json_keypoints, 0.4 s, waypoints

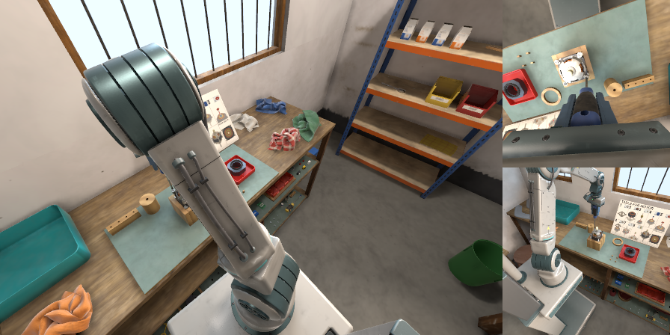R 538 30 296, -1 0 -100, 8 100 0, 31. Base. Camera -15 100 781, 53 -43 -73, -63 -77 0
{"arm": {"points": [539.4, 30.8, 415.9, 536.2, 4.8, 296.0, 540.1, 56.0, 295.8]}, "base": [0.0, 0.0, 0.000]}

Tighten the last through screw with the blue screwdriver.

{"arm": {"points": [539.0, 31.7, 413.8, 520.9, 19.2, 294.0, 553.6, 44.5, 293.6]}, "base": [0.1, 0.0, 0.000]}
